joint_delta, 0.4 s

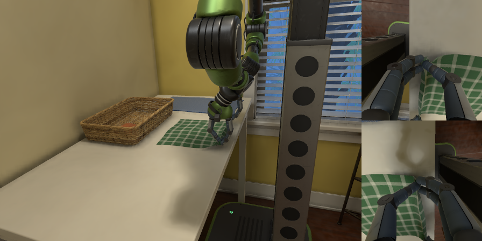R joints -90 -42 115 -39 -76 -79, 143 -130 819, -4 0 -100, -100 0 4, 0, tips 0 -13 142, 12 -2 144, -12 -2 144. L joints -90 -42 115 -39 -76 -78, 141 130 819, -4 -1 -100, 100 0 -4, 0, tips 0 10 145, 12 -4 147, -12 -3 147. Torso joints 746. Base. Camera -44 963 1220, 36 -87 -35, -93 -36 -7

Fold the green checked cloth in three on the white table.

R777507525600622215500t500520489i500485490m500483490 L779509524597618217501t500472482i500524486m500524486 B500500500
